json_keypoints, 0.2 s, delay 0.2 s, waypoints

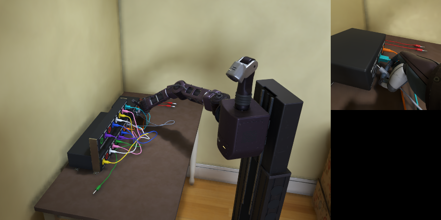R 387 -726 32, 45 -31 -84, -56 -83 0, 1, tips 16 28 90, 16 47 92, 5 38 53, -9 36 47, -18 35 42. Base. Camera 631 1054 1054, -20 -85 -48, -97 23 1
{"arm": {"points": [332.9, -689.5, 132.9, 392.8, -717.4, 32.1, 380.7, -735.1, 32.1], "thumb": [16.3, 28.3, 90.4], "index": [15.7, 46.9, 91.8], "middle": [5.4, 37.8, 52.6], "ring": [-8.5, 36.2, 47.0], "little": [-18.4, 35.3, 42.3]}, "base": [0.0, 0.0, 0.000]}

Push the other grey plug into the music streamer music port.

{"arm": {"points": [328.9, -686.5, 132.9, 388.6, -714.7, 32.2, 377.4, -731.3, 32.2], "thumb": [17.9, 38.7, 85.7], "index": [17.7, 36.1, 84.9], "ring": [-8.1, 34.9, 47.5], "little": [-17.9, 34.9, 42.6]}, "base": [-0.2, 0.3, 0.000]}
